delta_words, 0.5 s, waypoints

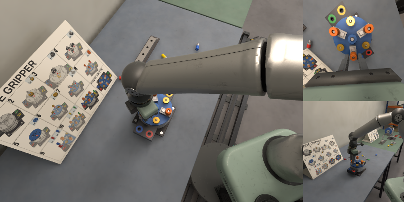R -27 559 199, 0 100 0, 56 0 -83, 28. Base. Camera 686, 1 92 39, 100 -1 0

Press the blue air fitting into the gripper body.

R right 62 up 30 away 92 cw 28 open 3 B500500500
